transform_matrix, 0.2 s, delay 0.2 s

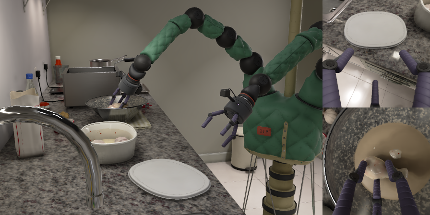R 552 -626 95, 12 -56 -82, -94 -33 9, 43. L 724 -19 105, 73 -30 -62, -4 -92 40, 95. Camera 1681 467 466, -78 -58 -24, -59 81 -1
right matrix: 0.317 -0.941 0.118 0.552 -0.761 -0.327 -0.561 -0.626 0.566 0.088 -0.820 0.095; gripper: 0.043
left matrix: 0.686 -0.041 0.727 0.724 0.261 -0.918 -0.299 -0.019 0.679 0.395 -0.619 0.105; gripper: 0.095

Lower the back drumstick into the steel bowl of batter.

right matrix: 0.314 -0.942 0.118 0.554 -0.763 -0.324 -0.560 -0.632 0.565 0.086 -0.820 0.061; gripper: 0.063
left matrix: 0.686 -0.041 0.727 0.723 0.262 -0.918 -0.299 -0.019 0.679 0.395 -0.618 0.106
